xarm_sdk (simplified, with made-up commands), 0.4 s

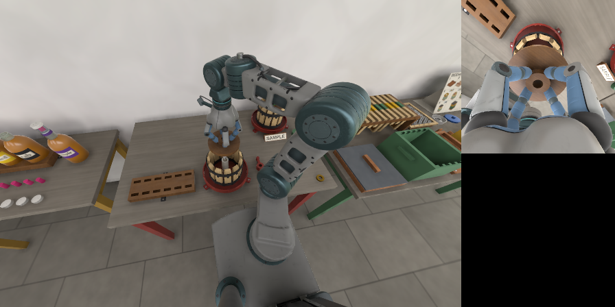R 425 89 293, 0 0 -100, -3 -100 0, 40, tips 0 -30 156, 29 0 157, 0 29 157, -30 0 157. Base. Head -12 54. Camera 12 148 760, 58 -12 -81, -21 -98 0
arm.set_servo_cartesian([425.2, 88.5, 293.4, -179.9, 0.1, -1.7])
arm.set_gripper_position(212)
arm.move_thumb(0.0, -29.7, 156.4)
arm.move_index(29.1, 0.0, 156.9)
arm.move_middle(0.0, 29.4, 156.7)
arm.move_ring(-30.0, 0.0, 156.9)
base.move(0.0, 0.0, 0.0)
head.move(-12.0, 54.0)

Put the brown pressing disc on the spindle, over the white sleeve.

arm.set_servo_cartesian([425.2, 88.8, 267.0, -179.9, 0.1, -1.7])
arm.set_gripper_position(135)
arm.move_thumb(0.0, -6.7, 146.4)
arm.move_index(-5.9, 0.0, 136.4)
arm.move_middle(0.0, -4.8, 137.1)
arm.move_ring(5.8, 0.0, 136.6)
